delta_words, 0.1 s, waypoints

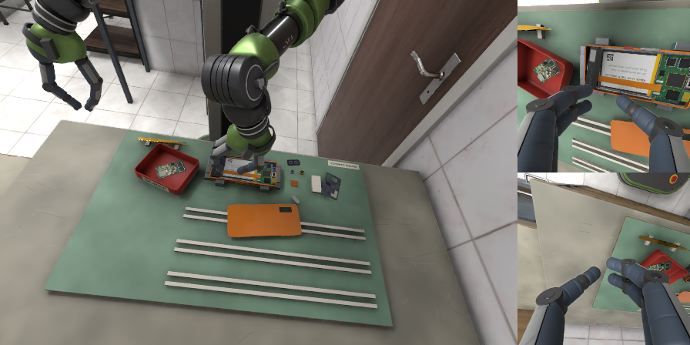R -336 407 434, 7 97 -25, 97 0 26, 8, tips 0 -13 145, 12 12 147, -12 12 147. L -4 467 334, -28 96 8, 95 29 -8, 30, tips 0 24 146, 12 -22 146, -12 -22 146. Base. Camera 1388, 10 82 57, 99 -13 0

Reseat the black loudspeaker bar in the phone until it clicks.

R right 0 tipaway 0t500500500i500500500m500500500 L left 2 away 2 tipaway 0 close 5t500495500i500504500m500504500 B500500500
